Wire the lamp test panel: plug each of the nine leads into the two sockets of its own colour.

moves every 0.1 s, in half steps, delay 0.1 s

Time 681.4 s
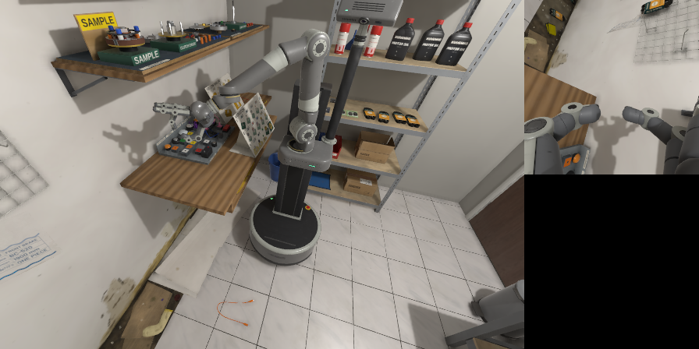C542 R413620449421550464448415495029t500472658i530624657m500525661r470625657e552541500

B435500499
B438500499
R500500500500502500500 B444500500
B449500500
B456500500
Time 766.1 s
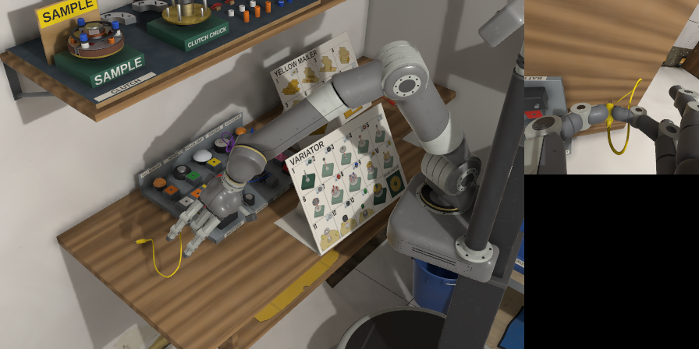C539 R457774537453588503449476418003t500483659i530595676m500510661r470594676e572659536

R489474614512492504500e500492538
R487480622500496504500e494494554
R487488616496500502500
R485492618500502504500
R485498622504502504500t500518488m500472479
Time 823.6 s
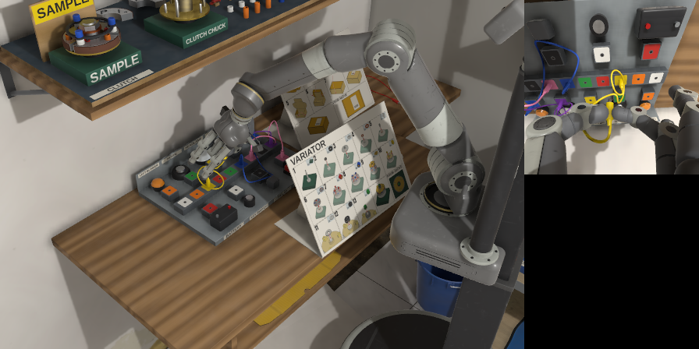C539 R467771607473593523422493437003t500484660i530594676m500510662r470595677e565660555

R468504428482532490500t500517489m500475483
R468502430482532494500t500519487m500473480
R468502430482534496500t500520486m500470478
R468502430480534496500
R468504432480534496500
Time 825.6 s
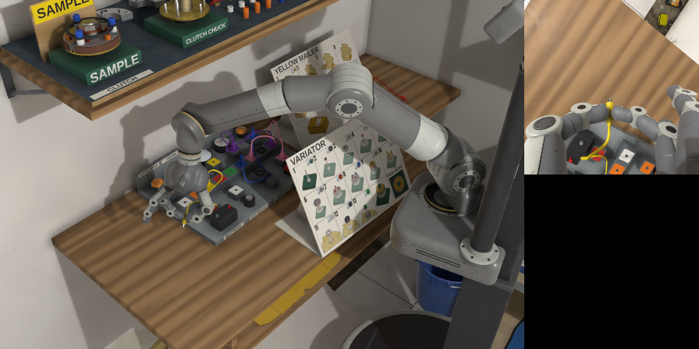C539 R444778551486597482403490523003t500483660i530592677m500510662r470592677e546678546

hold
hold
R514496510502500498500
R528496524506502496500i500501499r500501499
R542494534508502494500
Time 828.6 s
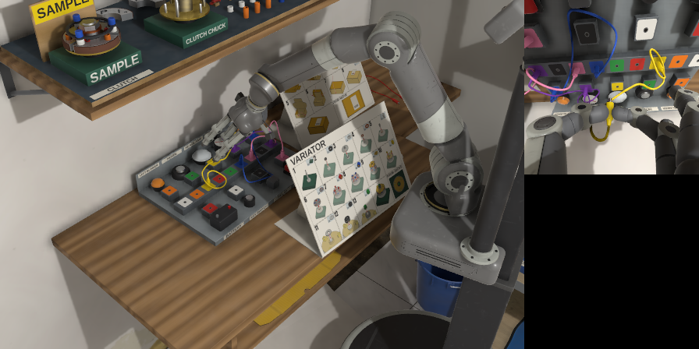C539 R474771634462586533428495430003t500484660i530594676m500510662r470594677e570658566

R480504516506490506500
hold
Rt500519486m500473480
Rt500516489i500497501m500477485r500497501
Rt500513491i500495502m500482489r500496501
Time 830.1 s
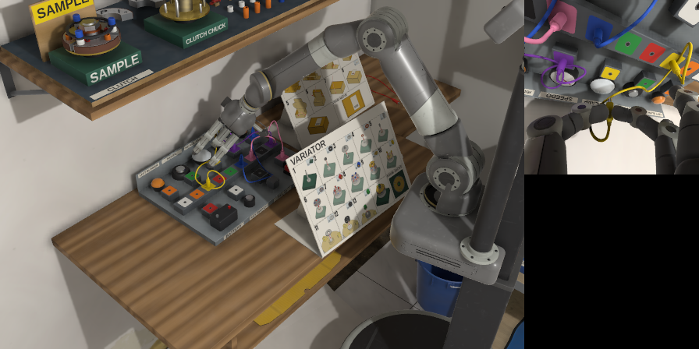C539 R462780642445582518463496407003t500484660i530594676m500510662r470594676e570664589

R486544504t500515490i500497501m500478486r500497501e476526516
R488540504500502500500t500512492i500496502m500484490r500496502e478524512
R492534504500504500500t500512493i500498501r500498501e482520510
R496524500r500501500
Ri500502499
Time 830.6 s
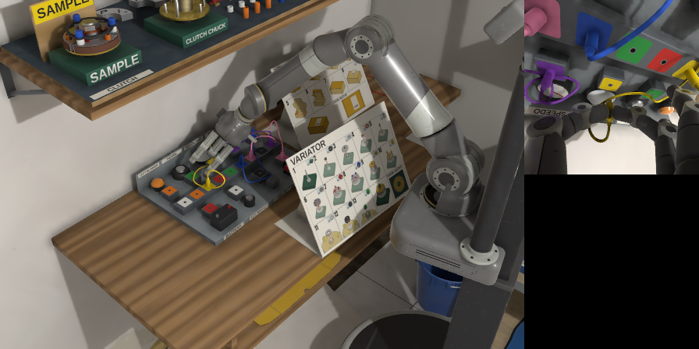C539 R458791643446582519461496408003t500484660i530592678m500510662r470592677e563672594

hold
hold
R500500500
R500502500500504500500
R500506500500514500500
R500510498500520498500i500501500r500502499
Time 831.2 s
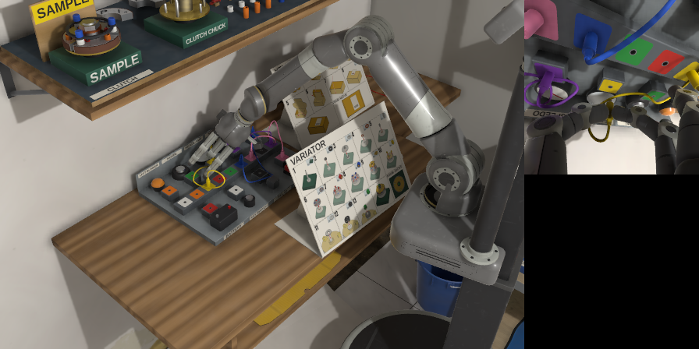C539 R458792643446582521459496409003t500484660i530593677m500510662r470593677e561672592

R500512496500520498500t500512492m500482489
R500514498500518500500t500514491m500480487
R500516500502514500500t500516489m500477484
R500512500502510500500t500518488m500475482
Rt500517488m500475483r500499500
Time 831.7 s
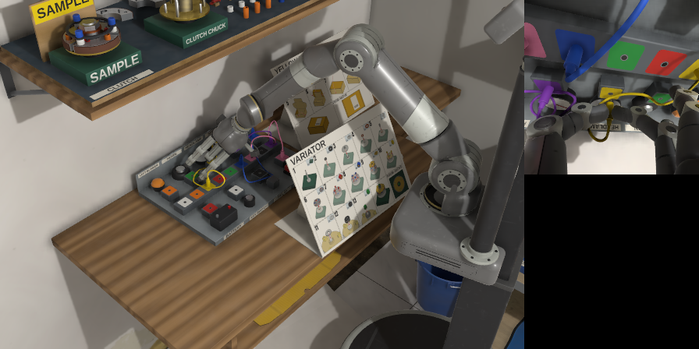C539 R458795643450582529445496416003t500484660i530595677m500510662r470594676e555673583

Rt500514491i500497501m500480487r500497501
Rt500512492m500483490
Ri500499500r500500501
Rr500501500
R500500500
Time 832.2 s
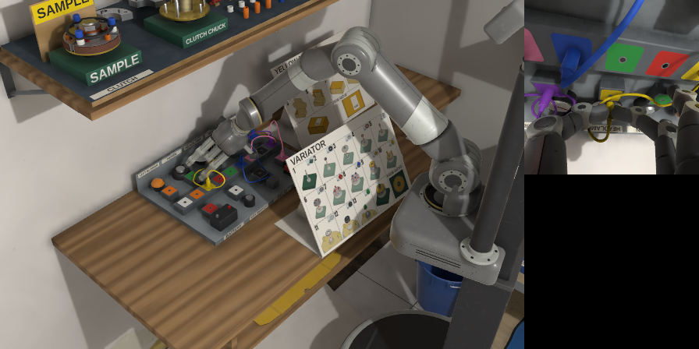C539 R458796643451582530443496418003t500484660i530592677m500510662r470592677e554674581

R500502500
R500504498
R500506498
R500508498
hold
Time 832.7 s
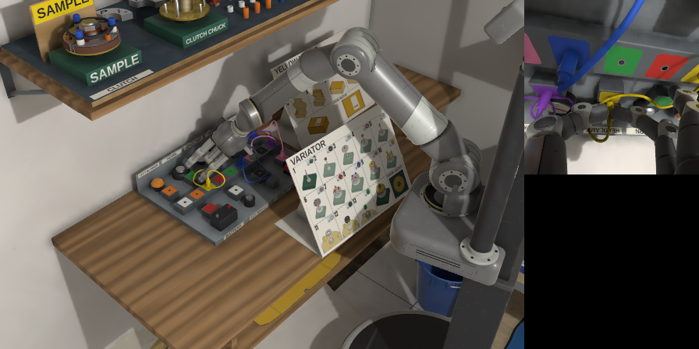C539 R458797643451582530444496418003t500484660i530593677m500510662r470593677e554674582

Ri500501500m500482489r500501499
Rt500514491m500479487
Rt500516489m500477484
Rt500518488i500501500m500473481
R502506500t500520486m500471478
R502508500t500521485m500470477
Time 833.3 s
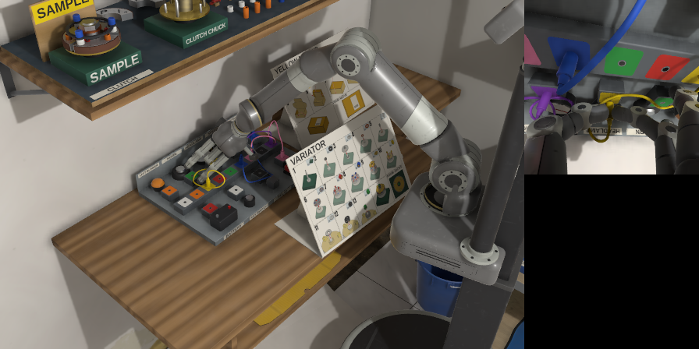C539 R458797643451582530444497418003t500484660i530595676m500510662r470594676e554674582

R500510500
R500510500i500499500
hold
hold
hold
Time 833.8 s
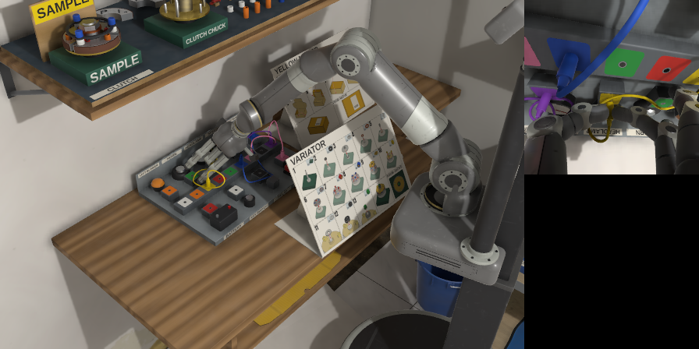C539 R458797643451581530444497418003t500484660i530594677m500510662r470594676e553675582

hold
R500510500
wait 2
R500510498502502500500
R500510498506502502500
R502510496508502502500
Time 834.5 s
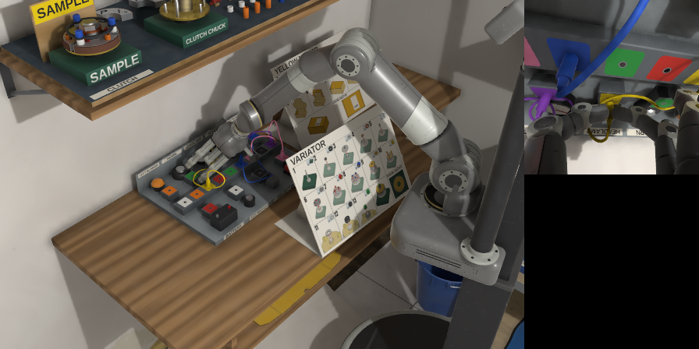C539 R458798643450581532443497418003t500484660i530594677m500510662r470594676e553675581

R500510496506502500500
R500508498504502500500
hold
hold
Rt500520486i500501500m500470478r500501500
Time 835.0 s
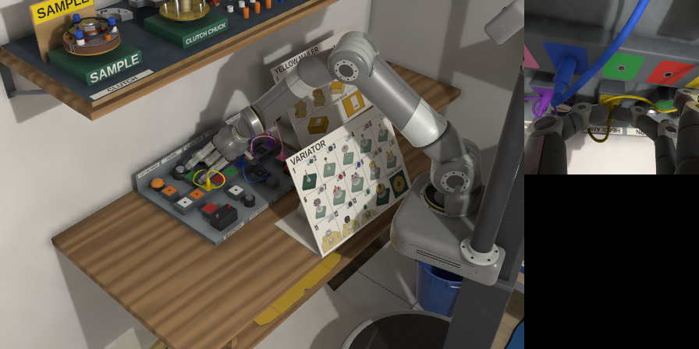C539 R458798643450578536442500419003t500484660i530594677m500510662r470594676e551675577

R498506500t500515489i500508496m500478484r500508497
Rt500505494i500517491m500494493r500516491
R498502500t500497498i500522486m500506498r500522487
R498496500t500496498i500516490m500508499r500520487
R498486500t500496499i500512492m500508500r500514490
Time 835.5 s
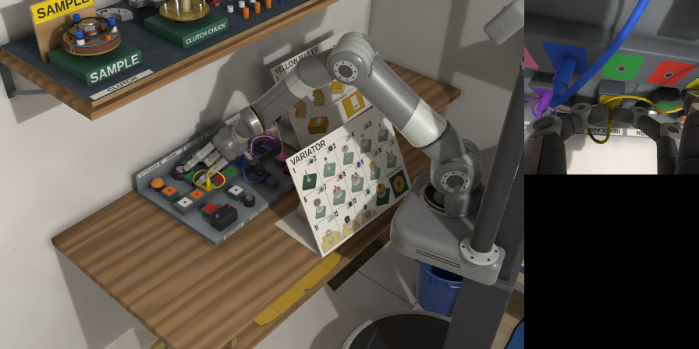C539 R458798643450579536442500419008t500482658i530614666m500513659r470616664e551675577

R494484506i500509493m500505501r500509493
R488488512t500499500i500510491m500501500
R490494510i500506495
hold
hold
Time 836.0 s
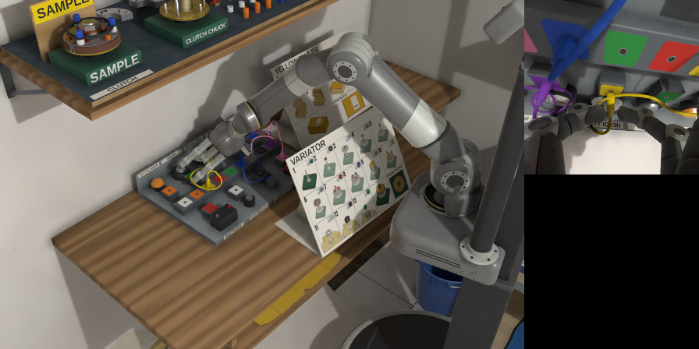C539 R456795644450579536442500419014t500480658i530625656m500518660r470624657e551675577

hold
R496502502t500504500m500496500
R496500502t500505500m500495500
R498500502t500505500m500495500
Rt500504500m500495500
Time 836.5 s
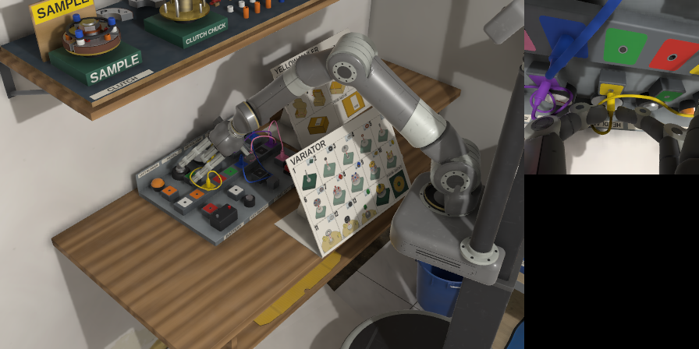C539 R455795645450579536442500419008t500483658i530625657m500514660r470624657e551675577

Rt500499500m500499500
Rt500502498i500498502m500494497r500499501
R502502498t500503498i500497502r500498502
Ri500497503r500497502
R502502498
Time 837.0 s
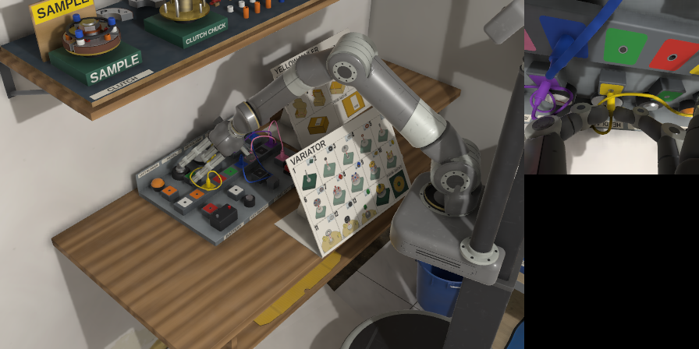C539 R456795644450579536442500419005t500484658i530622659m500512660r470623659e551675577

R502504500i500497503r500499501
R502504500i500498502r500497502
R502506500i500499500
R502508500
R502512500
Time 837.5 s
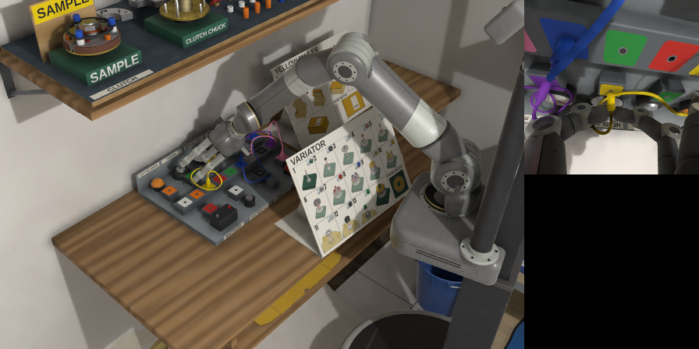C539 R456795644450578536442500419005t500484658i530618663m500512660r470618662e551675577

R502514500
R502516500
R502518500t500503499i500505496m500494498r500499501
R502520498t500504498m500493497
R502522498i500504497m500492497r500498502
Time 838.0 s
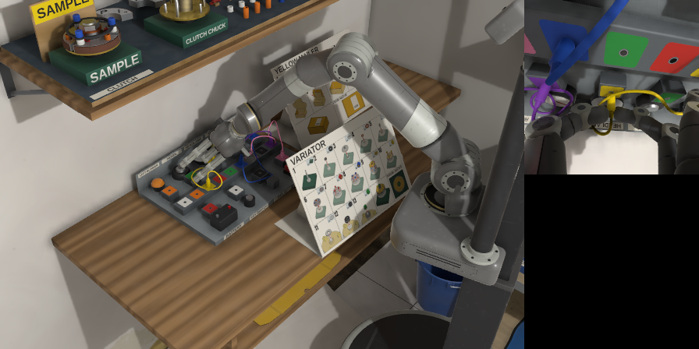C539 R456796645450578536442500419005t500484657i530616664m500513659r470618662e551676577

R502524498
R500522500t500506498i500501499m500490496r500498502
R498514500
R498512500
Rt500507497i500499501m500489495r500498501
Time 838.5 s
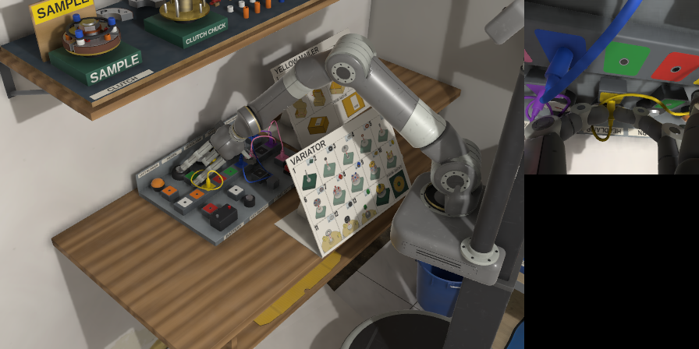C539 R456799644450578536442501419005t500484657i530619662m500512659r470615665e550677578

Ri500497502m500488494
hold
Rt500508496i500499501m500486493r500499501
Rt500509496i500497502r500498501
Ri500496503
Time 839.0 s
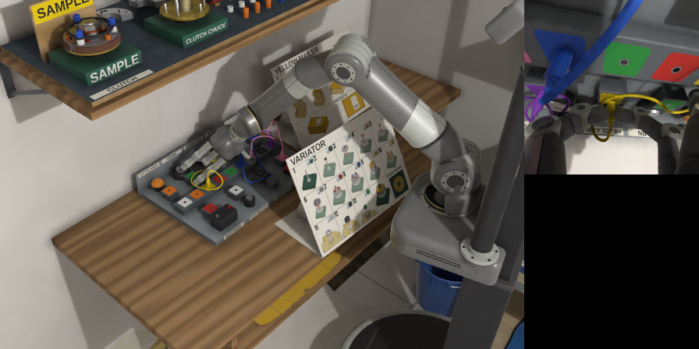C539 R456799644450578536442501419005t500484657i530616664m500512659r470613666e550677578

R498510500t500506497i500499500m500490495r500502499
R498508500t500501500i500507494m500498499r500509494
R496504500t500497501i500511491m500504501r500511492
R496500502t500496501i500510492m500506501r500509492
R496492502t500496501
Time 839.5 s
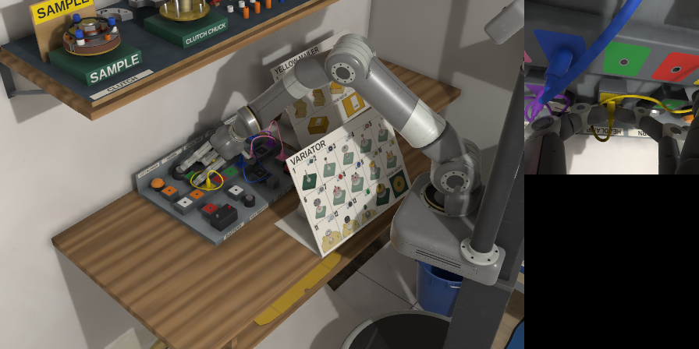C539 R456799644450579536442501419008t500483657i530621660m500514659r470621660e550677578

R498484500t500497501m500504501
R500480498t500497501m500501501r500503497
R502484498r500503497
Rm500499500r500503497
R500498502
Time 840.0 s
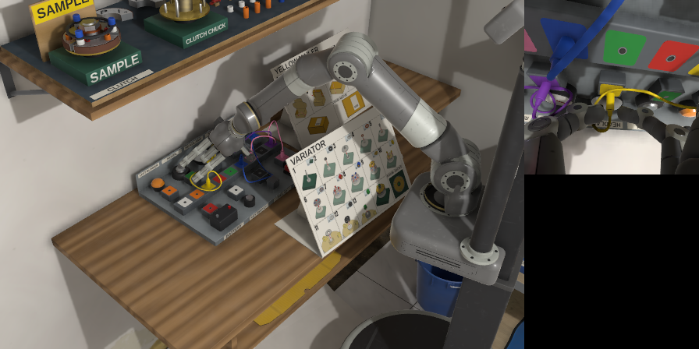C539 R456795644450579536442500419016t500479658i530624657m500518661r470620661e551675577

Rr500503497
Rt500501500r500503497
Rt500504500m500496500r500506495
Rt500505500m500495500
R498500500t500505500m500495500
Rt500505500m500495500
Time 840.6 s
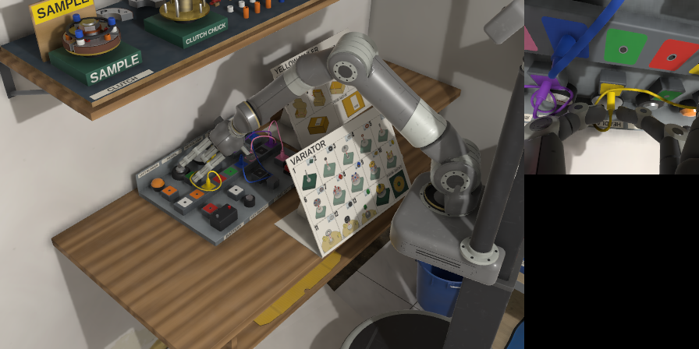C539 R456795645450579536442501419011t500481658i530624657m500515660r470621660e551675577

Rm500495500
Rt500499499m500499499
Rt500503498i500498502m500494497r500499501
Ri500496503m500494496r500498502
Ri500496504
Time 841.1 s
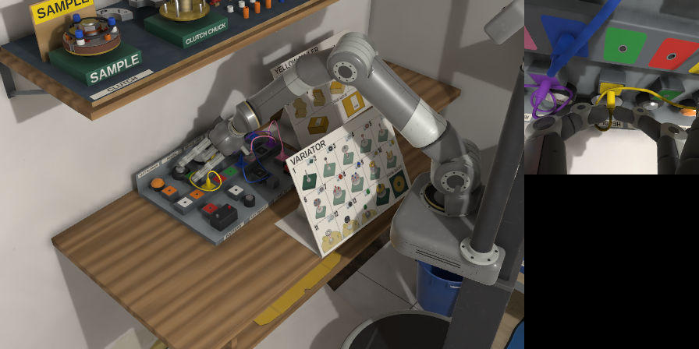C539 R456795644450579536442501419004t500484658i530624658m500511660r470624658e551675577

Rt500504498m500493497r500497502
R502500498i500497502r500498502
Rt500505497i500498501m500492496r500498501
R502502500i500498501m500491495r500496503
R502504500t500506497i500496503r500495504
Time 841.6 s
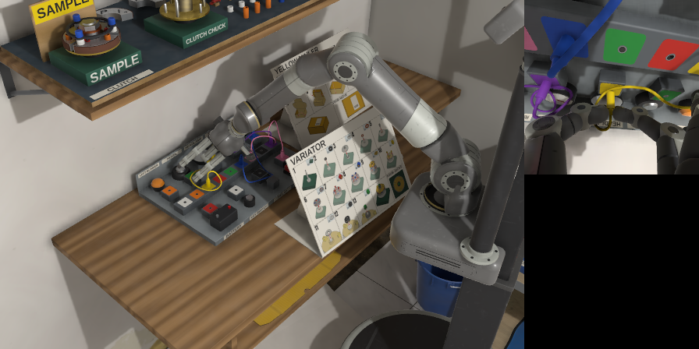C539 R456795644450579536442501419004t500484658i530618663m500511660r470621660e551675577

Ri500494504m500490495r500492506
R502506500t500507496i500494504m500489494r500493505
Ri500496503m500488494r500495503
R502510500t500508496m500488493
R502512500m500487493
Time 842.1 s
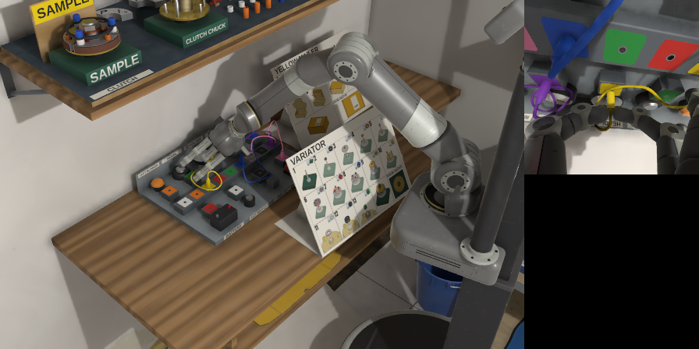C539 R456795644450578536442501419004t500484658i530612667m500511660r470611667e551675577

R502514500t500509495m500486492
R502518498m500485492
R502520498t500510495m500485491
R502522498m500484491
R502524498
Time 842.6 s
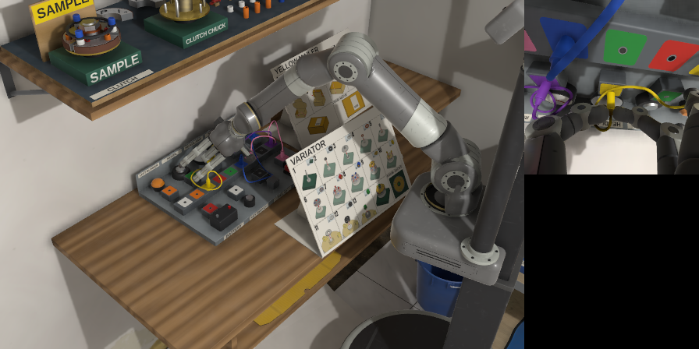C539 R456795644449578537442501418004t500484658i530611668m500511660r470611667e551675577

R504526498t500511494m500483490r500499501
R504528498i500499501m500482489
R502530498
R502524498t500512493i500498501m500481488r500498501
R504524498
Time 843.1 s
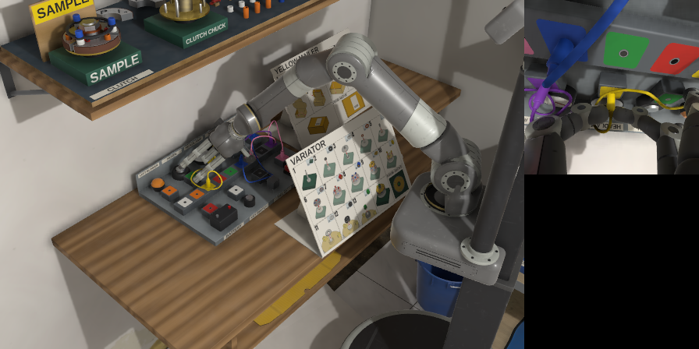C539 R456796645449578537442501419004t500484657i530611668m500511660r470610668e550676578

Rt500513493m500479488r500498501
Ri500498501m500479487
hold
Rt500514492i500497502m500477486r500498501
hold
hold
